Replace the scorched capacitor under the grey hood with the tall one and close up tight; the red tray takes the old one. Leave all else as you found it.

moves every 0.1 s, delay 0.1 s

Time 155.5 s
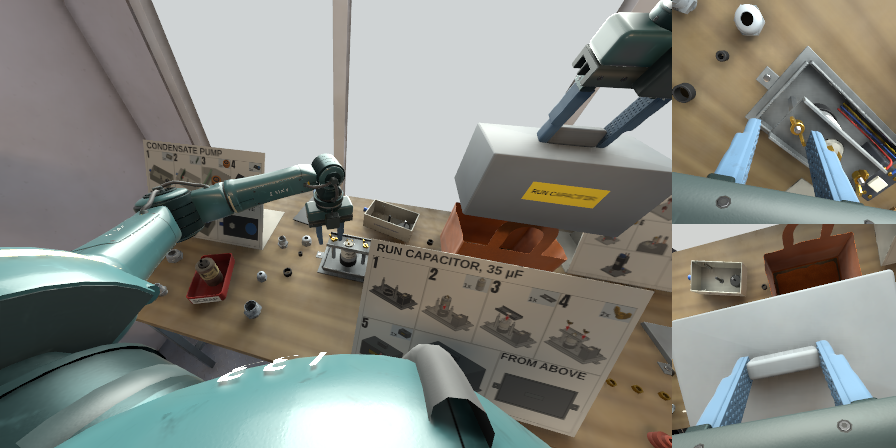C544 R582533327507595530597500475059e613504249 L494618355500600500597500524044e426566325 E521544

L496500485500494500500
L490500486500493500500
L485500491500493500500
L484501500499493501500
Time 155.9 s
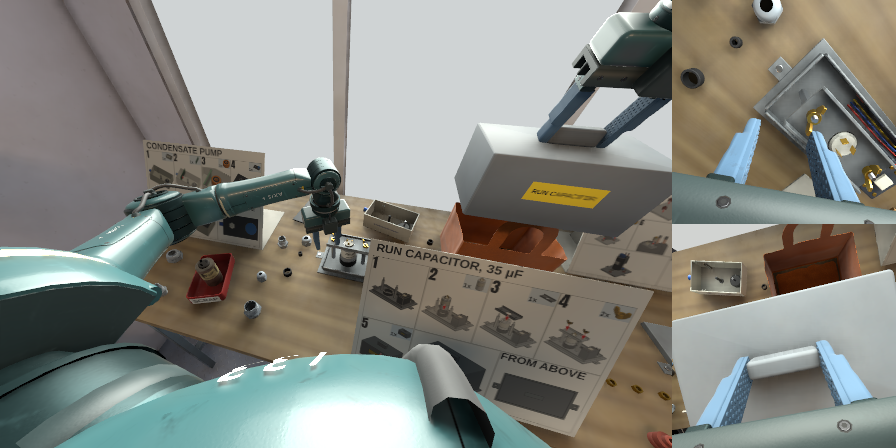C544 R582533327507595530597500475059e613504249 L492618351501600501595499532044e422567323 E521544

L486501507499493501500
L490500513500492500500
L493500514501492500500
L497500516501492500500
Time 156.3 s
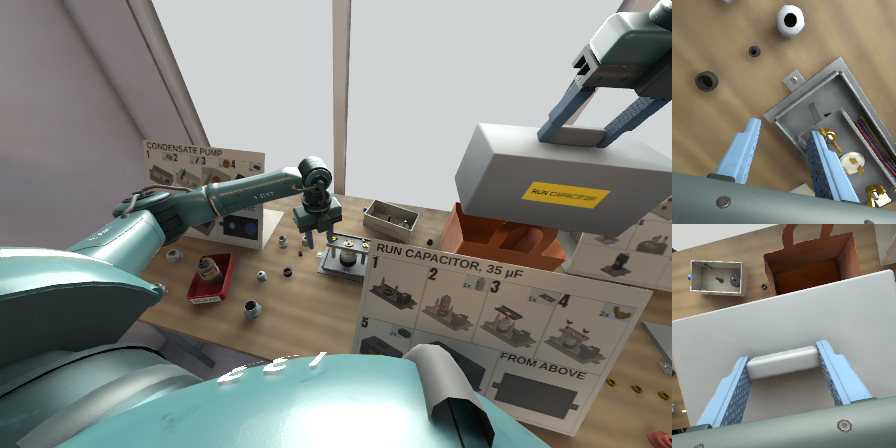C544 R582533327507595530597500475059e613504249 L487619354500600499591500541044e419566322 E521544

L505500515500493500500
L513499512500493500500
L517499507501492500500
L517500498501492500500
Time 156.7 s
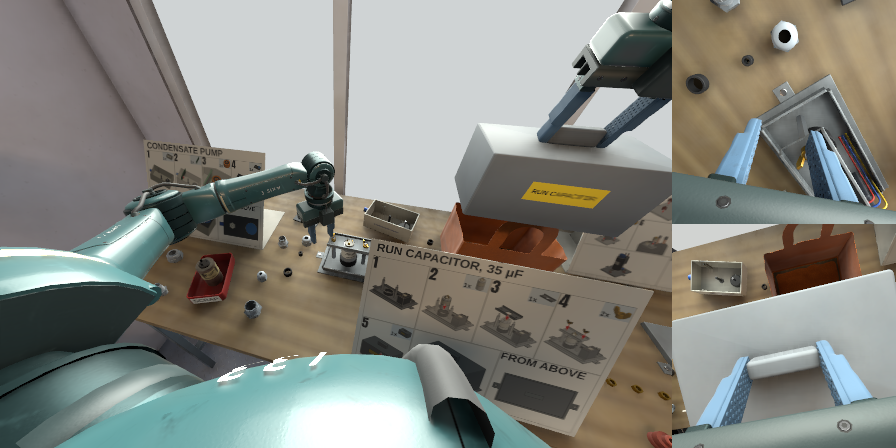C544 R582532327508595530597500475059e613504249 L490619359500600499586501551043e423566324 E521544

L515500489500493500500
L514500484500493499500
L514500484500494499490
L509501497
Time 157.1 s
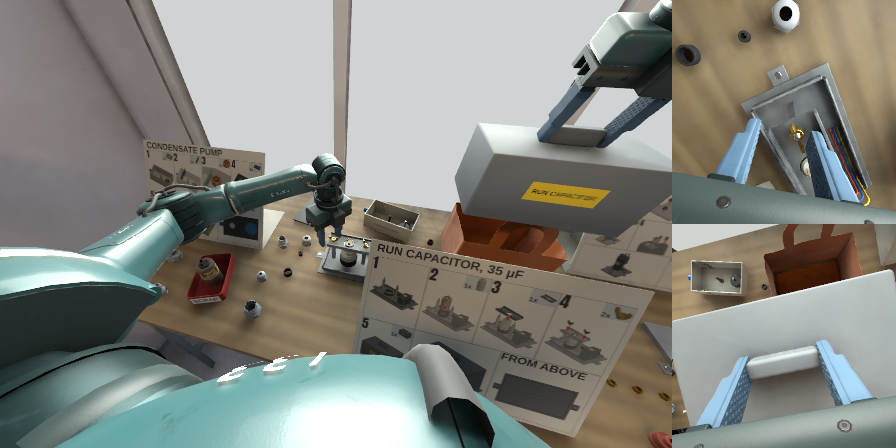C544 R582533327508595530597500475059e613504249 L496619355500600500580500560044e427568324 E521544

L503501512500499500500
L500501513
hold
L500500500
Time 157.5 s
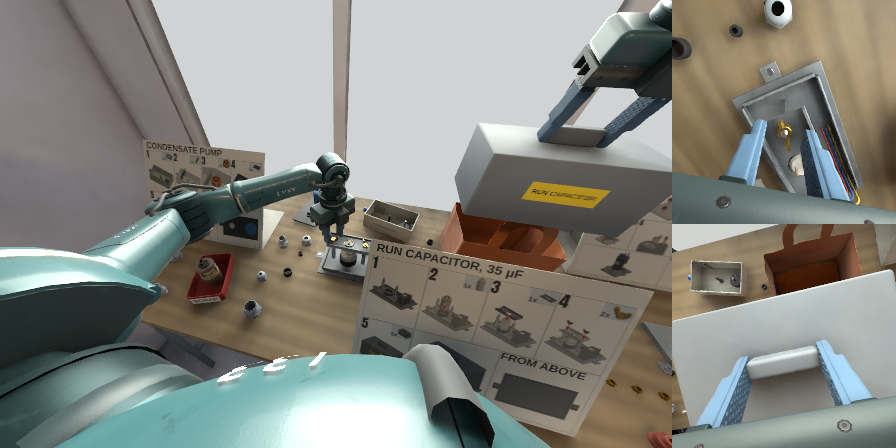C544 R582533327507595530597500475059e613504249 L497619358500600500579500562034e429568325 E521544

L500500499500500500475
hold
hold
hold
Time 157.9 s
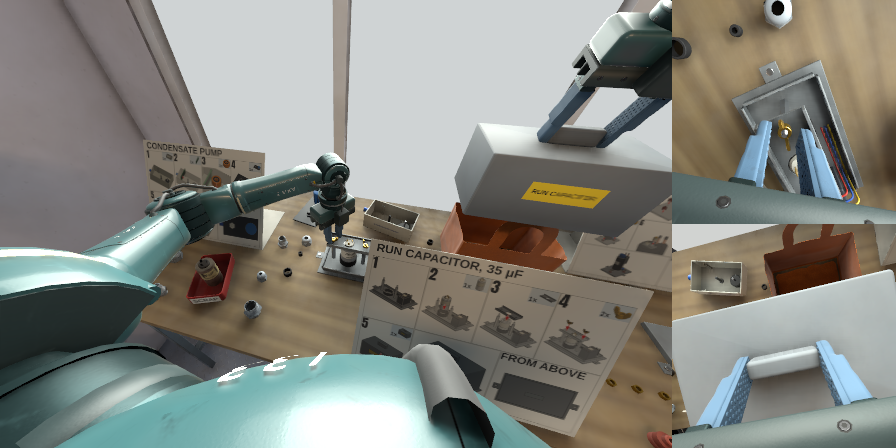C544 R582533327507595530597500475059e613504249 L497619358500600500579500562020e429568325 E521544

hold
hold
L499500500500504500497
L499500500500523500500
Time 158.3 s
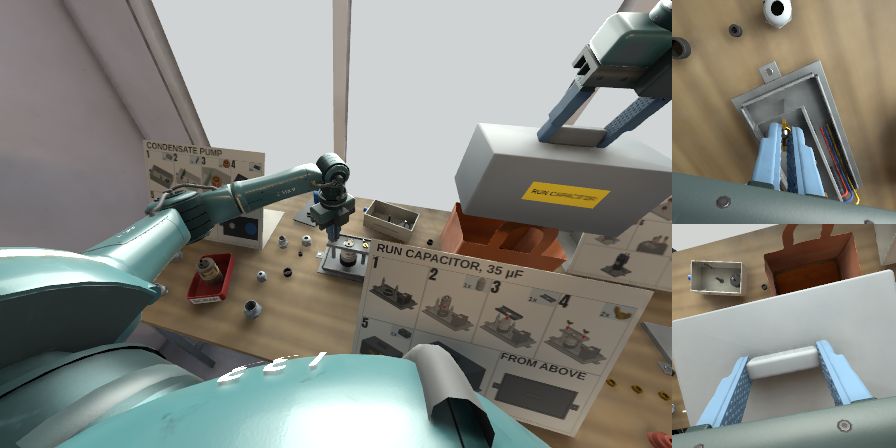C544 R582533327507595530597500475059e613504249 L497619358500600500579500561006e429568325 E521544

L500500500500544500503
L500500500501555500500
L500500500501557500500
L500500500501558500500
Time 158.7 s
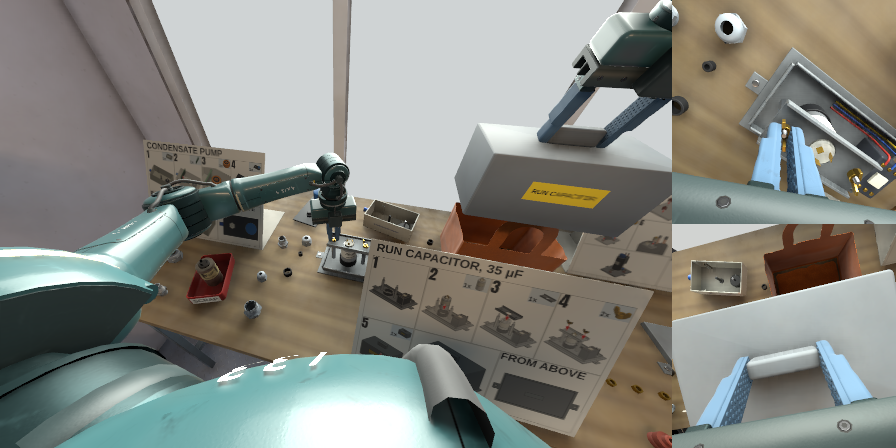C544 R582533327507595530597500475059e613504249 L497619358500600500600500503008e429566326 E521544

L500499500500557500500
L500499500500558500500
L500499500501557500500
L501499500501558500500
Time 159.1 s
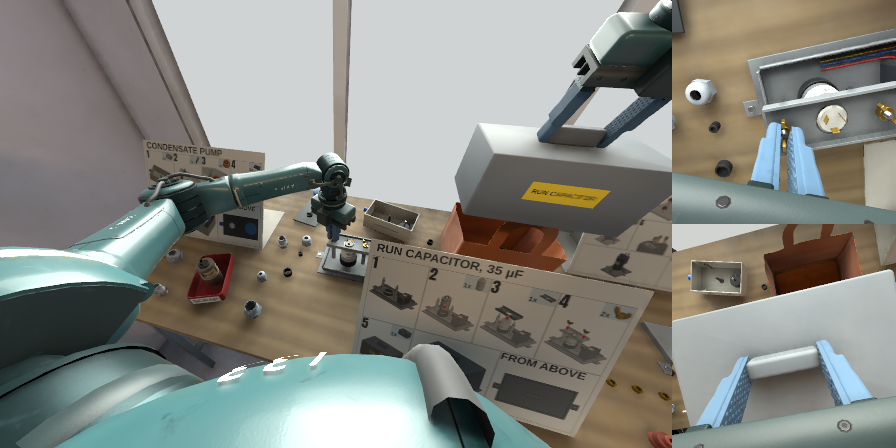C544 R582533327507595530597500475059e613504249 L497619358500600500570500429008e429563326 E521544

L501499500500558500500
L501499500500558500500
L501499500500558499500
L501499500500557499500
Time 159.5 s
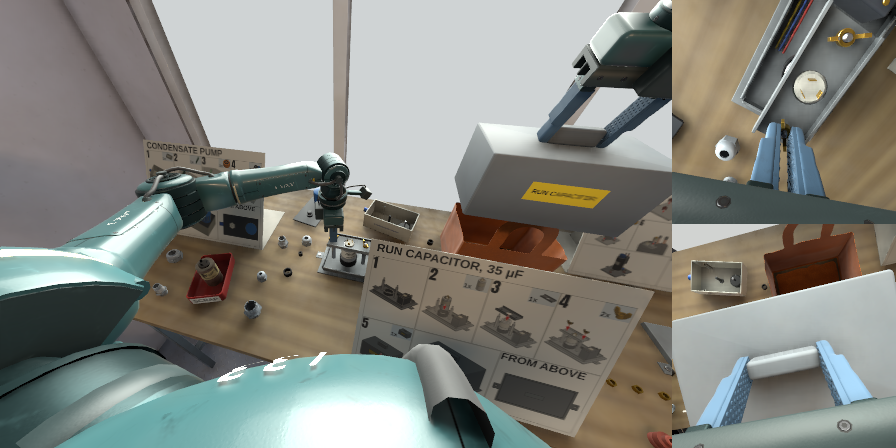C544 R582533327507595530597500475059e613504249 L497619358500600500494500400009e428560327 E521544

L501499499501557500500
L501499499501557500500
L501499499500557500500
L501499499500559500500
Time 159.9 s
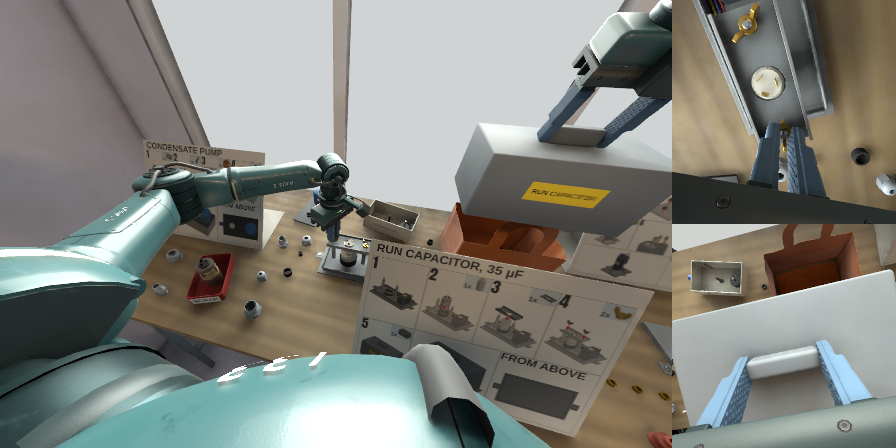C544 R582533327507595530597500475059e613504249 L497619358500600500423500436009e428558328 E521544

L501499499500557500500
L501499499500547500500
L501499499500534500497
L501499499500519500506
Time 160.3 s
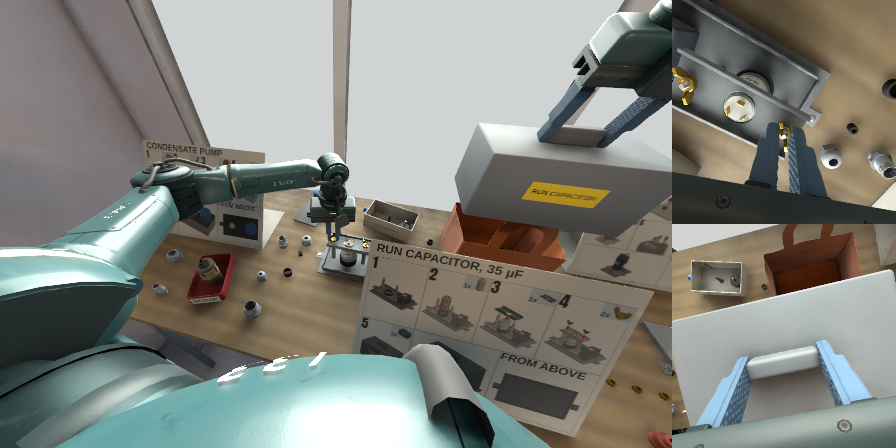C544 R582533327507595530597500475059e613504249 L497619358500600500400500504011e428557328 E521544

L501499499500508500500
hold
hold
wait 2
L500499499500501500514
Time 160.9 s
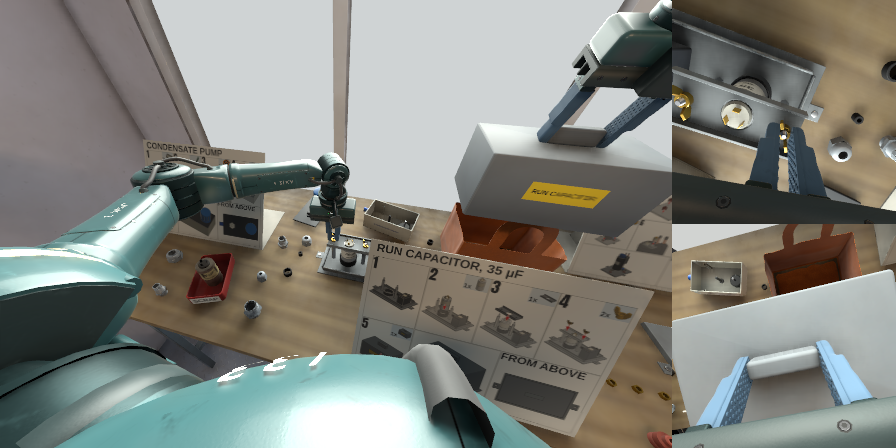C544 R582533327507595530597500475059e613504249 L497619358500600500401500514010e428556328 E521544

L500499499500501500512
hold
hold
L500498500
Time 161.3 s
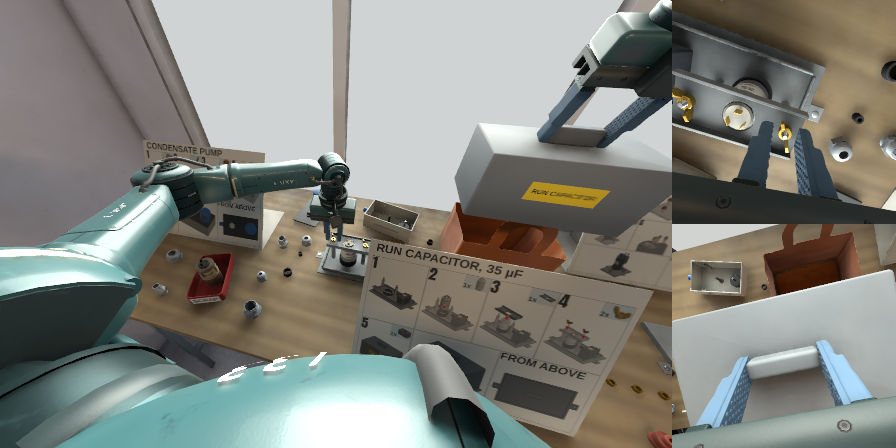C544 R582533327507595530597500475059e613504249 L497619358500600500401500515022e428556328 E521544

L500493500
L499488500500494499528
L498484501499484497500
L497484502498475495500
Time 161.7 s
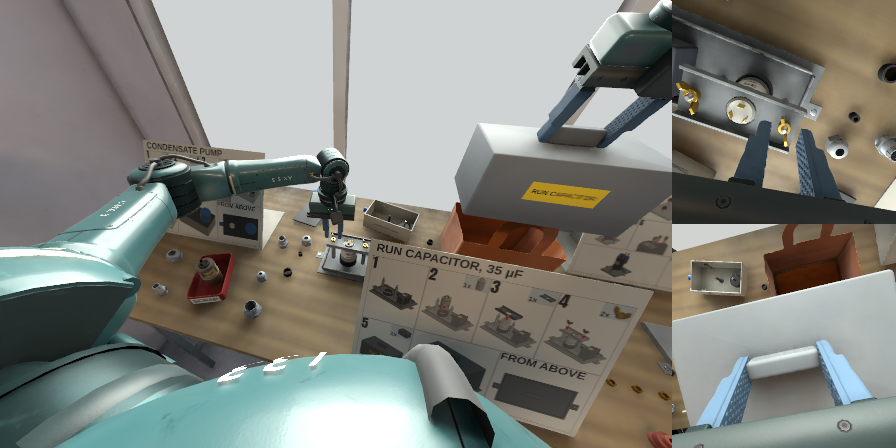C544 R582533327507595530597500475059e613504249 L497615358501600500400501509030e428555329 E521544

L495486503497471494500
R496500501 L494489503497469494500e485495496
R489502504 L492491505497468494500
R477504509 L491493506498468494500
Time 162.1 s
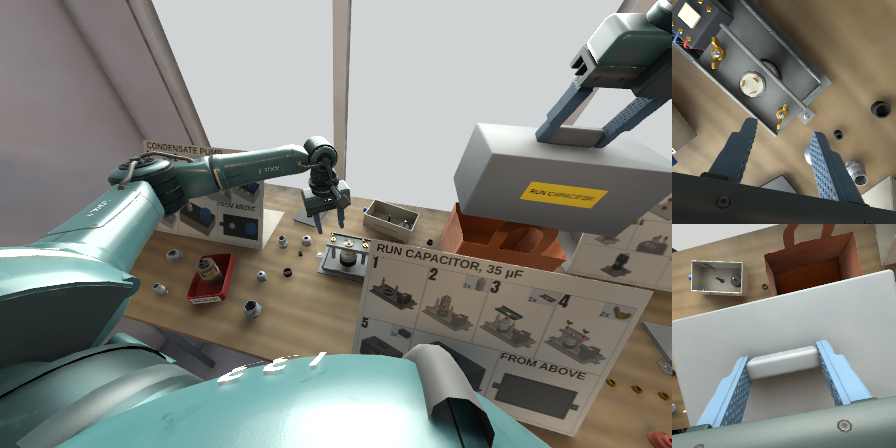C544 R580533328507595530597500475059e613504249 L495610359510600498406508467050e423554327 E521544

R464506514 L489495506498468494500
R454508517 L488495506497468494500
R450510519 L488495507497468494500
R449510520 L489495507497468494500
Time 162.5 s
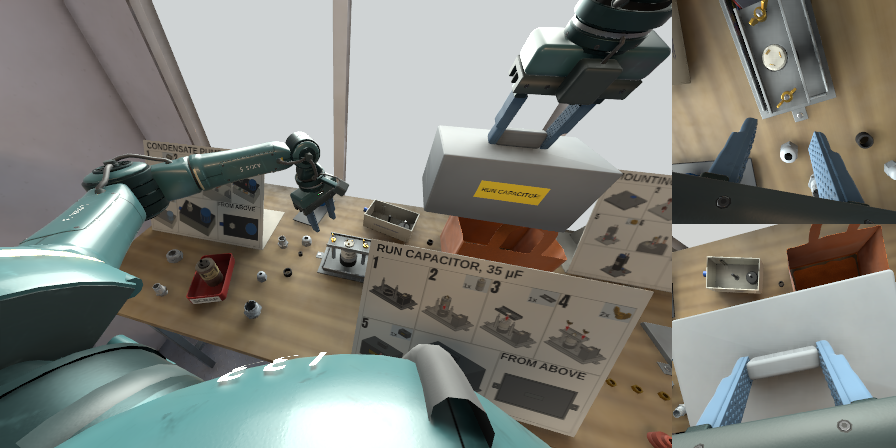C544 R565536334508595530597500475059e606502257 L490608362518598501432514428050e415553325 E521544

R448510520 L489494507498468494500
R449511519 L488494507498468494500
R450513518 L488494508497467494500
R455519517 L488495507497468494500
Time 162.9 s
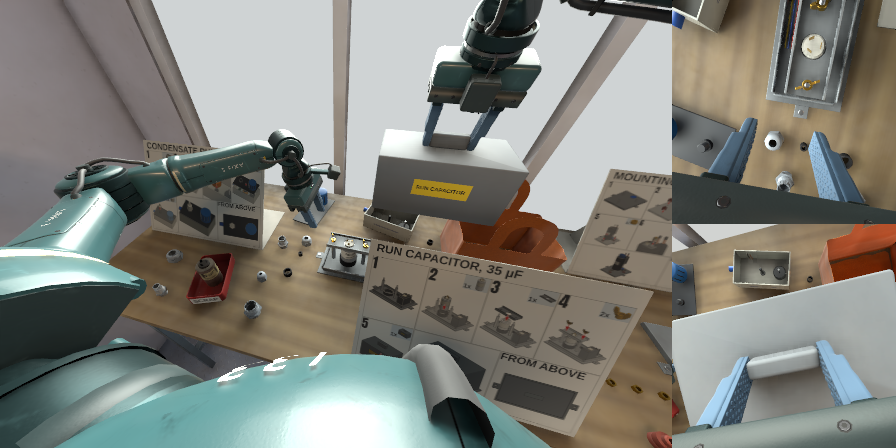C544 R543541342508595530597500475059e591502270 L485605365524597509474515405050e409553321 E521544

R462529516e470508519 L489495507498468494500
R470538513 L488495507498468494500
R475544511 L488494507497468494500
R477548510 L488495507497468494500
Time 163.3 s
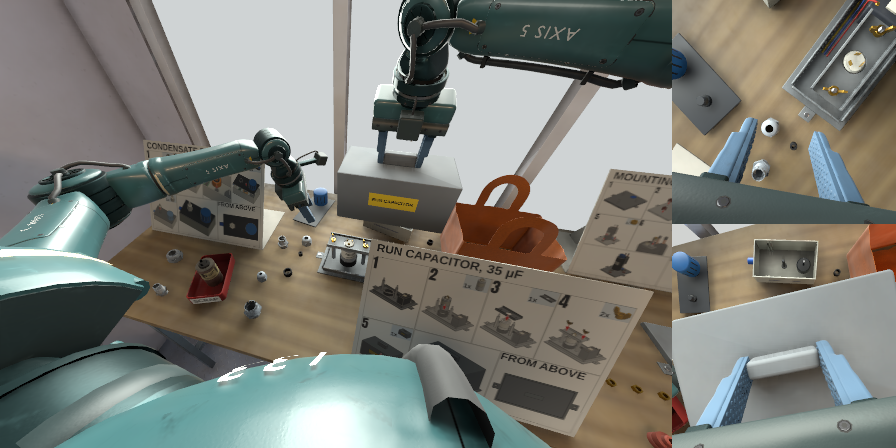C544 R528555349508595530597500475059e578506279 L480603368527595517522512403050e403553318 E521544

R478550510 L487495508498468494500
R480548508 L487495507498469494500
R483548506 L487495507497470494500
R490547504500501500500 L490495506498475495500
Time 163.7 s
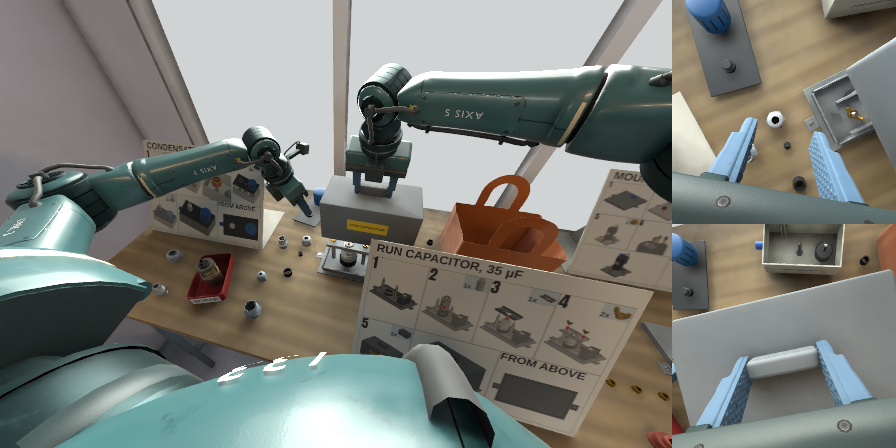C544 R519576353508595530597500475059e571516285 L475601371525593526564505423050e399552315 E521544

R496546502 L493497504499482497500
R498545500 L496498502499489498500
R499542499
R500536499
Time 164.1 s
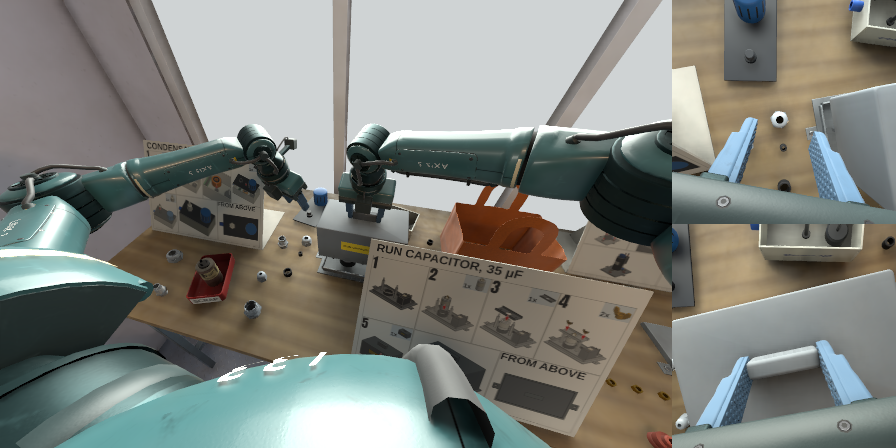C544 R517595354508595530597500475059e568526289 L472600373522593530580500440050e398552314 E521544

R500526500
R500514500
hold
hold
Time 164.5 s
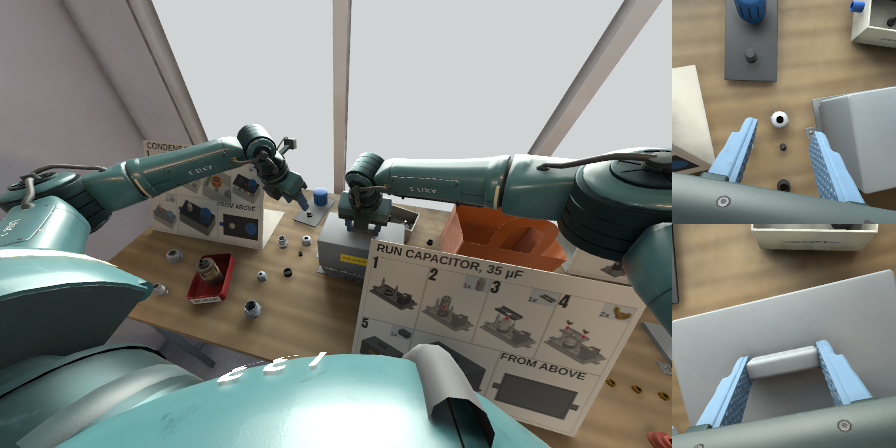C544 R517605354508595530597500475059e567533290 L472600373522593530580500440050e398552314 E521544

hold
L500500500
hold
R500500500
R501502500
R501504499
R501506499
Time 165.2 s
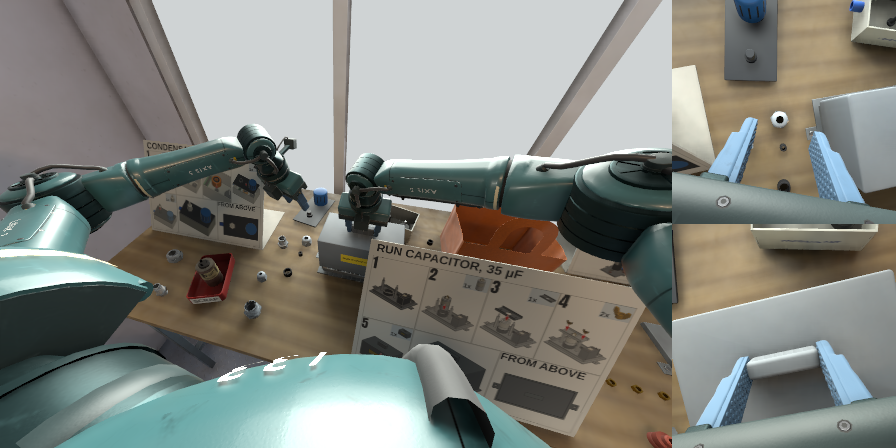C544 R517606354508595530597500475059e567533290 L472600373522593530580500440050e398552314 E521544

R500508499
R500510500
R499510500
R500509500
